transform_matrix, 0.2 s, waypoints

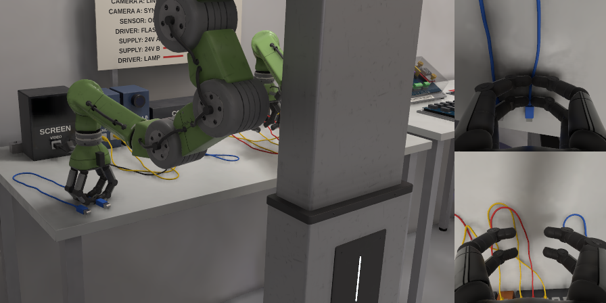R 503 -326 74, 0 1 -100, 6 100 1, 40, tips 19 -28 131, 18 28 131, -18 28 130, -18 -28 131. L 433 259 -2, 0 0 -100, 21 -98 0, 0, tips 19 9 131, 18 -5 131, -18 -9 130, -18 8 130. Base. Camera -809 790 551, 76 -57 -30, -59 -80 2
right matrix: -0.998 0.058 0.000 0.503 0.058 0.998 0.005 -0.326 0.000 0.005 -1.000 0.074; gripper: 0.040; thumb: 0.019 -0.028 0.131; index: 0.018 0.028 0.131; middle: -0.018 0.028 0.130; ring: -0.018 -0.028 0.131
left matrix: 0.979 0.206 -0.001 0.433 0.206 -0.979 0.001 0.259 0.000 -0.001 -1.000 -0.002; gripper: 0.000; thumb: 0.019 0.009 0.131; index: 0.018 -0.005 0.131; middle: -0.018 -0.009 0.130; ring: -0.018 0.008 0.130
base: 0.000 0.000 0.000

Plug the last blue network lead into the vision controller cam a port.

right matrix: -0.998 0.058 0.000 0.503 0.058 0.998 0.004 -0.326 0.000 0.004 -1.000 0.074; middle: -0.018 0.028 0.131
left matrix: 0.979 0.206 -0.002 0.433 0.206 -0.979 0.001 0.259 -0.002 -0.001 -1.000 -0.001; thumb: 0.019 -0.001 0.124; index: 0.018 0.008 0.122; middle: -0.018 0.003 0.123; ring: -0.018 -0.003 0.123
